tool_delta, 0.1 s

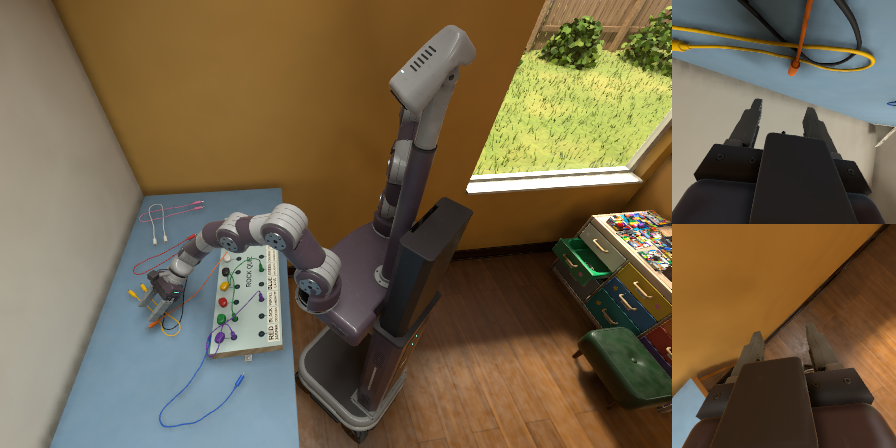R 316 783 1181, 12 84 53, 90 13 -41, 60. L -551 966 550, -57 58 -58, 71 0 -70, 60. Base. Camera 1043, 3 70 71, 100 -5 0

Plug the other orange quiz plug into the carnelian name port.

R500500500 L513504509500500500468 B500500500
